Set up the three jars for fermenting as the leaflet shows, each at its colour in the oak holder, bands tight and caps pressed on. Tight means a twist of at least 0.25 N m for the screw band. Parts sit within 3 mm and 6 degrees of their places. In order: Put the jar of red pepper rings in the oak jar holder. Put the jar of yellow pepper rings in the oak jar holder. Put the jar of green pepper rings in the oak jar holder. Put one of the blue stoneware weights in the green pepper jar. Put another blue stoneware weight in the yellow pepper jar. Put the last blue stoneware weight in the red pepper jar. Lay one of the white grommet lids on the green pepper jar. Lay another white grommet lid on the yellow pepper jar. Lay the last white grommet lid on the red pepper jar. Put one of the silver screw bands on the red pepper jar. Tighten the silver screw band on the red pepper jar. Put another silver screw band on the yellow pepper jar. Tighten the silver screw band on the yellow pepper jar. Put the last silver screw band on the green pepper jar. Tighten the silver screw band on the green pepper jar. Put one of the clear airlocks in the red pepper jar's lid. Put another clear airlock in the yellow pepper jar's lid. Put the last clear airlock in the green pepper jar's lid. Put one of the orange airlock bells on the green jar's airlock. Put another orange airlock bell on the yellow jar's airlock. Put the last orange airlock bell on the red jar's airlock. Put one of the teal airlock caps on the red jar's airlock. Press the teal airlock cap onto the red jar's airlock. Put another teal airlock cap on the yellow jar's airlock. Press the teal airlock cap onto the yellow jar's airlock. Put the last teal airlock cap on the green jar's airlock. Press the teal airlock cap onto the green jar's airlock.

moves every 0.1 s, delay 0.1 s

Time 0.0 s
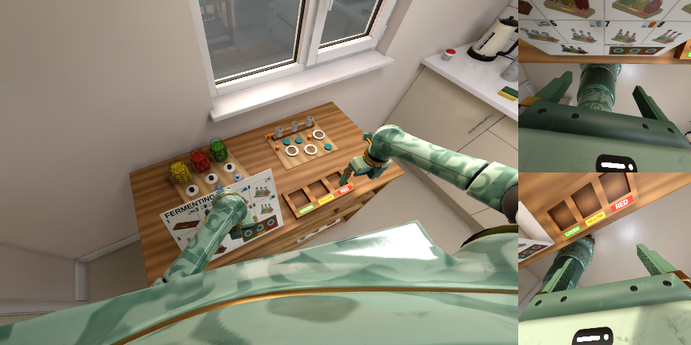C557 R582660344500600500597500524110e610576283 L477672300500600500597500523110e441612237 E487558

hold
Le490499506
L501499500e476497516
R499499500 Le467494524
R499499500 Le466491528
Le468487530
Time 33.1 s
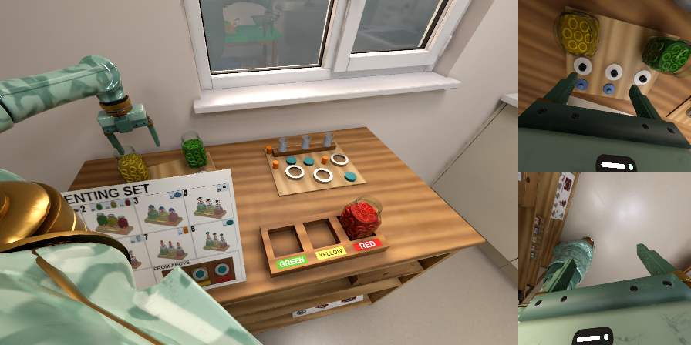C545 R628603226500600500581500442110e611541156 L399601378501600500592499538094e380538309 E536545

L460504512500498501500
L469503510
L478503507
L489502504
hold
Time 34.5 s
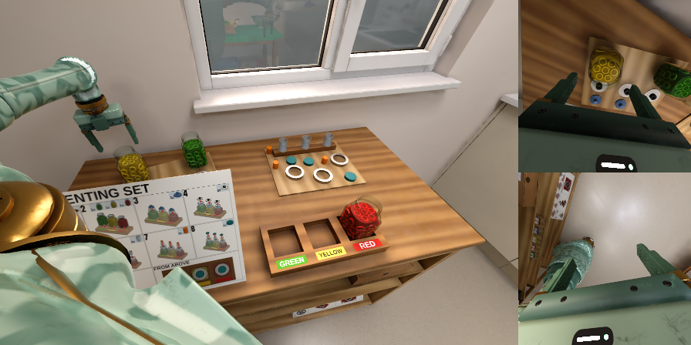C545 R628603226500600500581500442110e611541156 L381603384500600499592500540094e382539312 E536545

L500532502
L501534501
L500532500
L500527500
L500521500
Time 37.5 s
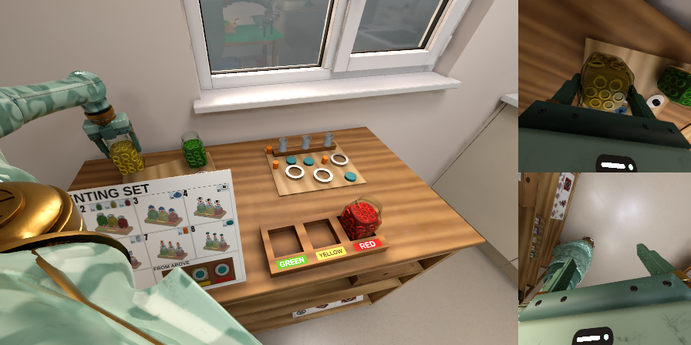C545 R628603226500600500581500442110e611541156 L381608384500600500592500540080e383539313 E536545

L520448500500502499500
L534456499501502500500
L546470498
L554483498500502500500
L558495499
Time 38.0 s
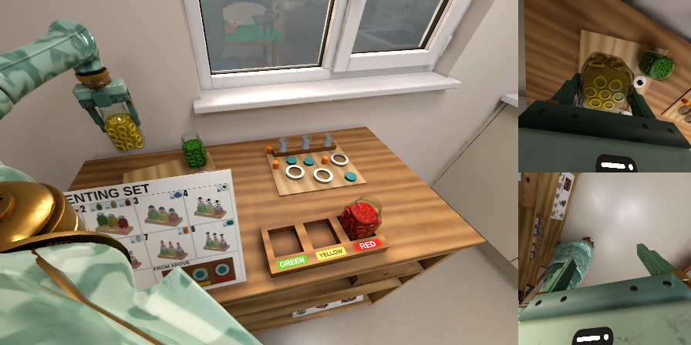C545 R628603226500600500581500442110e611541156 L394584384500600500593500538080e383537313 E536545

L558502499500502499500
L558505498
L558506497500502499500
R500500499 L557507497500502500500
L556507496500502500500e519503519
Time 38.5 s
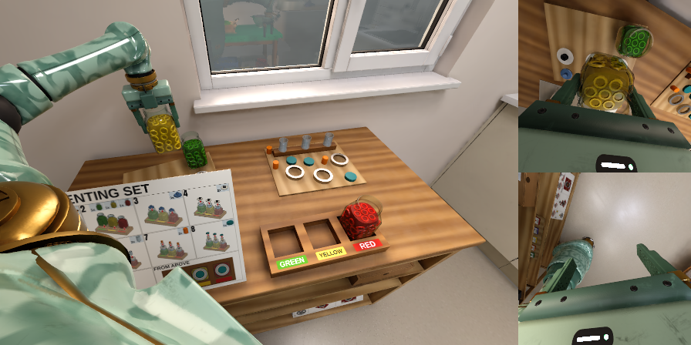C545 R628603226500600500581500442110e611541156 L425587383500600500594500535080e389539320 E536545

L556507493e521500519
L556506490500502499500e522501518
L555507487500502500500
L554507485500502500500
L554507483
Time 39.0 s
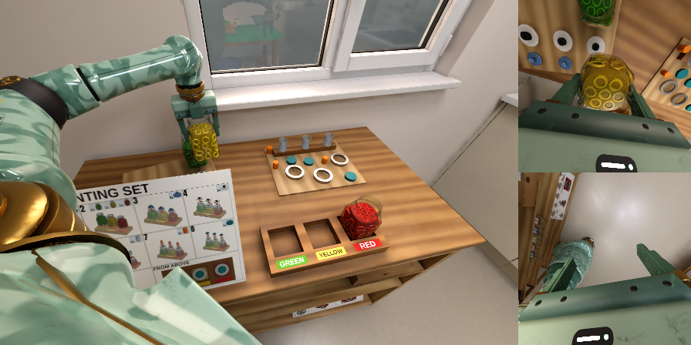C545 R628603226500600500581500442110e611541156 L455592379500600500595500532080e401540330 E536545

L553507480500502499500
L552507477500502500500
L550507474500502500500
L549507472500502500500
L548507470
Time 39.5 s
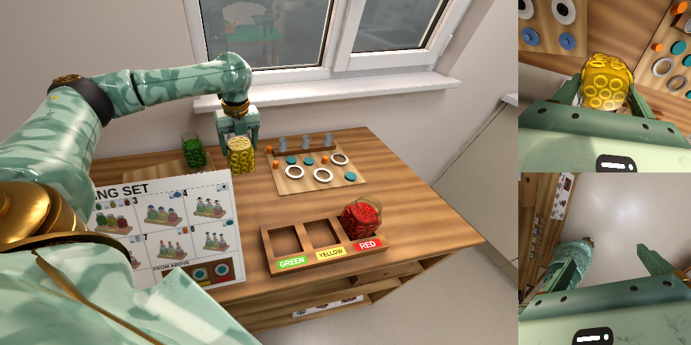C545 R628603226500600500581500442110e611541155 L483598368500600500596500529080e417543339 E536545

L547507468500502499500
L545507466
L543507464500502500500
L543507463500502500500
L543506463500502500500
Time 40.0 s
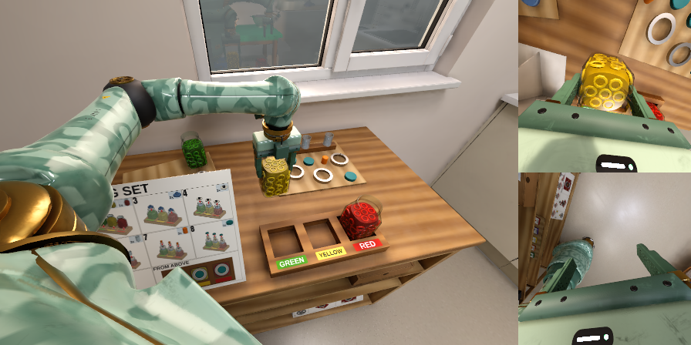C545 R628603226500600500581500442110e611541155 L508603351500600501597500526080e436545343 E536545

L542506463500502500500
L542507464
L541507465499502499500e544509493
L537509468
L530511474500501500500
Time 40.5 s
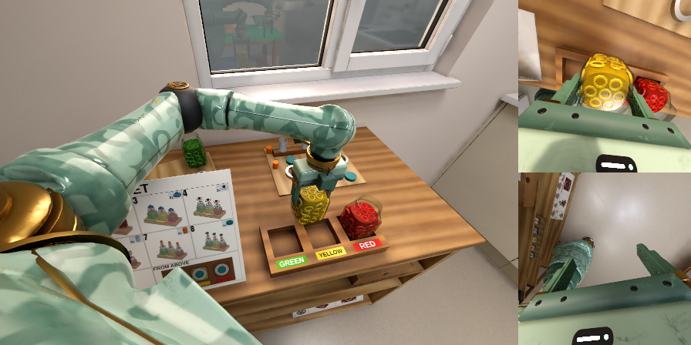C545 R628603226500600500581500442110e611541156 L531609332500600500597500523080e459548343 E536545

L518514484500501500500
L508514493
L501508499
L499501500
hold
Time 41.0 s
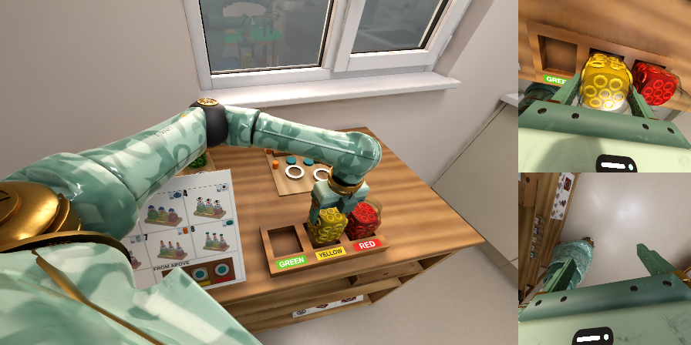C545 R628604226500600500581500442110e611541156 L540617324500600500598500521080e469554339 E536545

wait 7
L499497499
hold
hold
hold
L499498499
L499501499
L498503499501500499500
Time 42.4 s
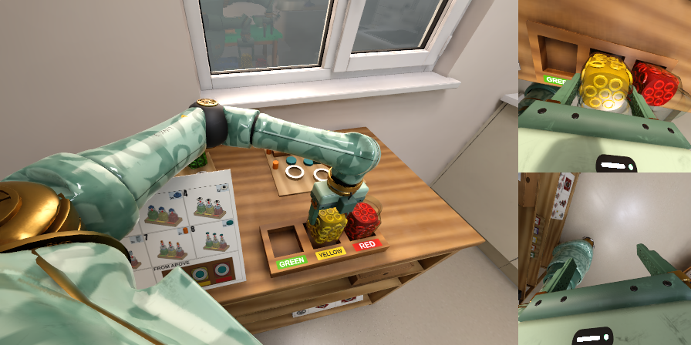C545 R628604226500600500581500442110e611541156 L540617324500600500598500521080e469554339 E536545

L499503500
L499502500500500500500
L499503499
L499503499
L499503499
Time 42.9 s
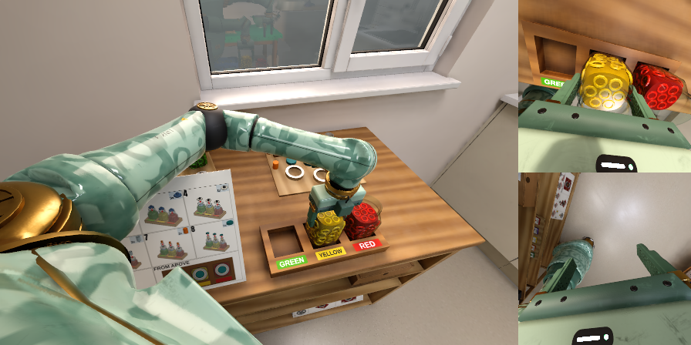C545 R628604226500600500581500442110e611541156 L539620324500600500598500521080e468556339 E536545

L500502499
L500503499
L500503500
L499503500
L499503500
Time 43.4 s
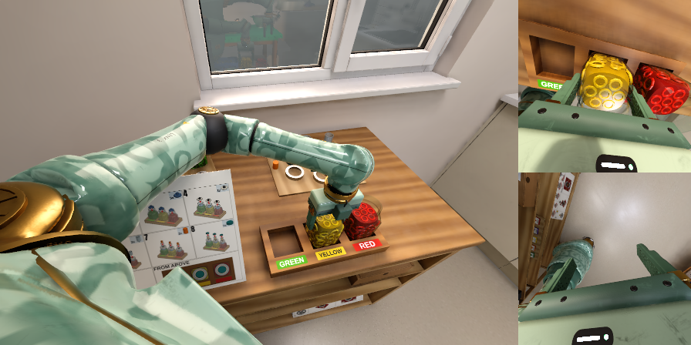C545 R628604226500600500581500442110e611541156 L539623324500600500598500521080e468558339 E536545

L499503499
L500503499
L500502500
L500500500
L499500500
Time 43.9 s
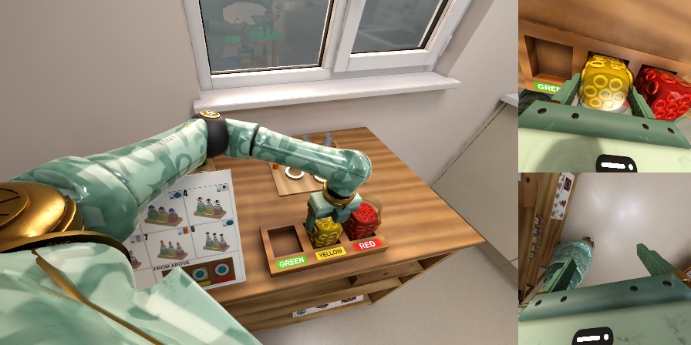C545 R628604226500600500581500442110e611541156 L539626324500600500598500521080e469559338 E536545

hold
hold
L500497500500500500500
hold
hold
hold
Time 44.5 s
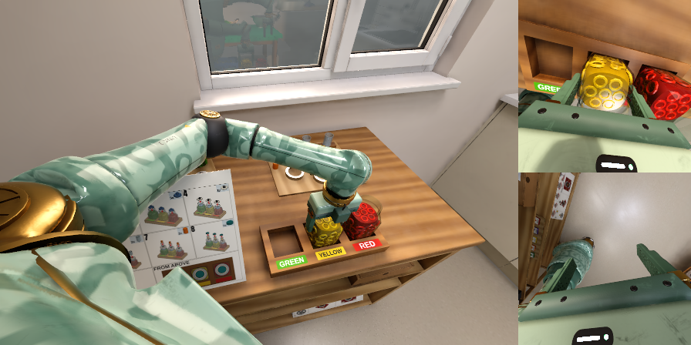C545 R628604226500600500581500442110e611541156 L539626324500600501598500521080e469559338 E536545

L500500500500500500514
hold
L499500499
hold
hold
hold
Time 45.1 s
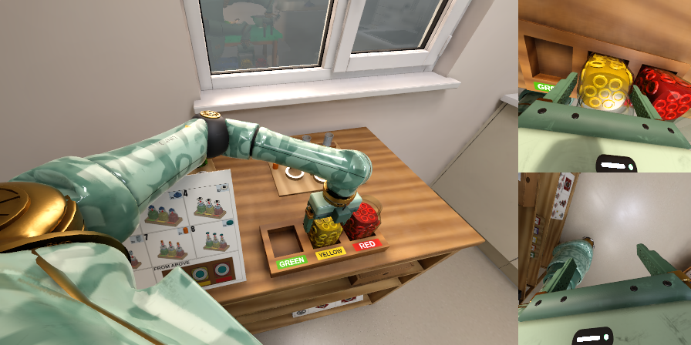C545 R628604226500600500581500442110e611541156 L540626324500600501598500521094e469559338 E536545

L500496500
L500483500
L499468500
L499455499
L496449501
L485452510501499500500
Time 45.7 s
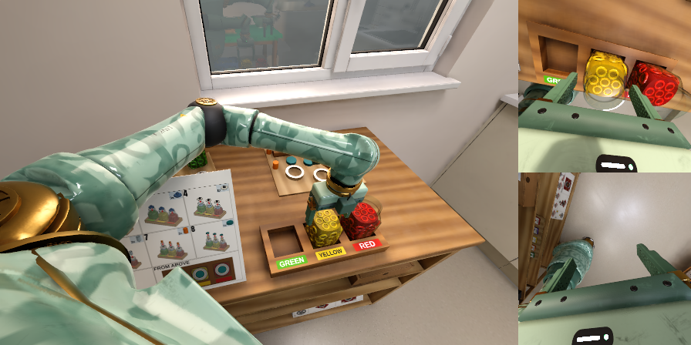C545 R628604226500600500581500442110e611541156 L539614324500600501598499521094e468552340 E536545

L473462520502498501500
L462478528503498501500
L455491532504498501500e454496507
L452500534504498502500e453502504
L452503535504497502500e454503500
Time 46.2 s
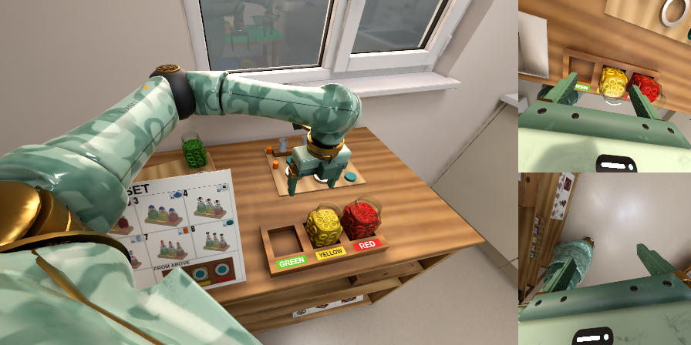C545 R628604226500600500581500442110e611541156 L524597335500600505597499524094e453540344 E536545

L453504535504497502500e455503498
L453504534504497502500
L453504534505498502500
L453502534505498502500
L453503533504497502500
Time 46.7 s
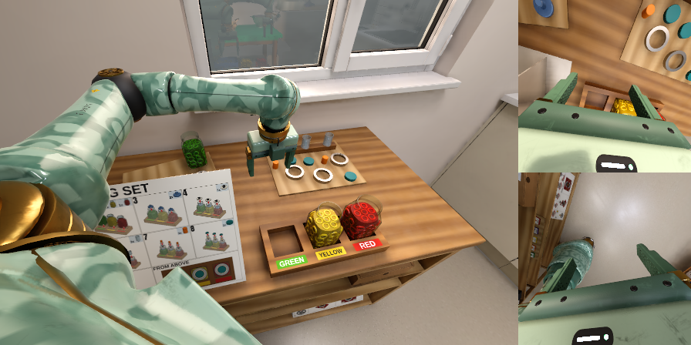C545 R628603226500600500581500442110e611541156 L499599354497599513596499528094e428542342 E536545

L453505534504497502500
L455511533504497502500
L458518530504497501500
L467525524504498501500
L477529517503499501500
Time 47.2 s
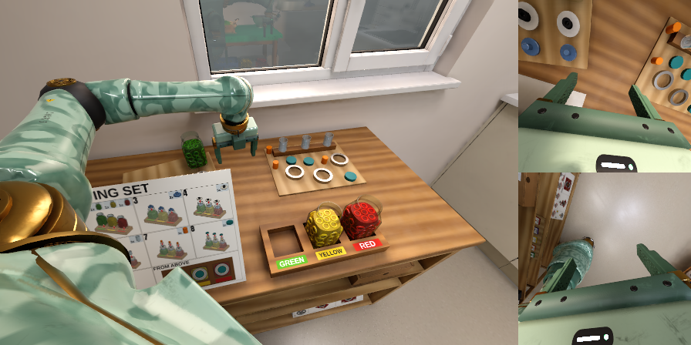C545 R628603226500600500581500442110e611541156 L475604371494598519594500533094e411544336 E536545

L488527509
L495521504
L499511500
hold
hold
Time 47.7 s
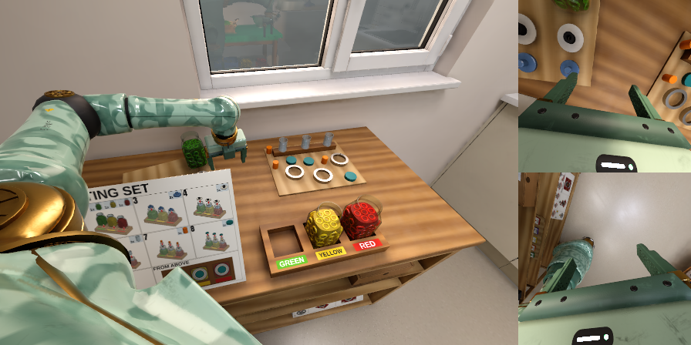C545 R628603226500600500581500442110e611541156 L469616376492597522594500534094e408547334 E536545

hold
R500499500 L500498500
R500493500e499494499 L500493500e500498498
R500485499e499487499 L500485500501500500500e500493496
R499478499e498482498 L499477499e500488496
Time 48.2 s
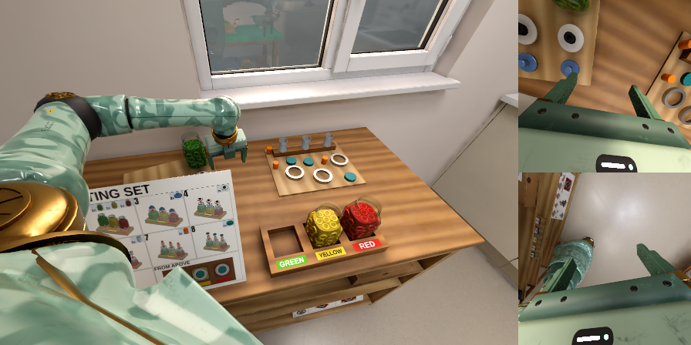C545 R628603226500600500581500442110e611542156 L469616377493597522594500534094e408549334 E536545

R499475499e498482499 L499474499e500486496
R500473500e499483499 L500474500e501485497
R500477500500500500500e499484499 L501477501e501486497
R500483501e499486500 L500482500e502488497
R500490500e499489501 L500490500e502491497
